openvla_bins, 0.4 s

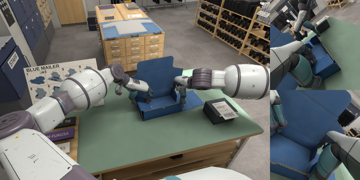R 245 29 950, 1 69 72, -20 -71 68, 78, tips 25 -10 152, 22 123 154, 9 54 93. L 35 63 924, 9 71 69, -96 26 -14, 48, tips 21 -23 153, 30 -92 154, 6 -92 154. Base. Camera 1535, -3 -77 -64

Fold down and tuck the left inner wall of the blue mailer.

128 128 128 128 128 128 134 128 128 128 128 128 128 128 128 128 129 128 128 128 128 128 104 128 129 128 128 128 128 128 128 128 128 128 128
